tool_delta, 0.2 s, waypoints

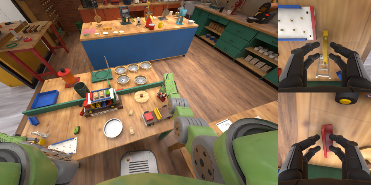R 243 787 548, 0 100 0, -86 0 -50, 24, tips 18 -20 147, 18 20 147, -18 20 147, -18 -20 147. L -750 743 92, 0 100 1, -96 0 -28, 26, tips 18 21 147, 18 -21 146, -18 -21 146, -18 21 147. Base. Camera 834, 0 80 60, 100 0 0

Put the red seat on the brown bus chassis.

R500500500500500500501t500500500i500499500m500500500r500500500 L498501502500500499501t500500500i500500500m500500500r500500500 B500500500
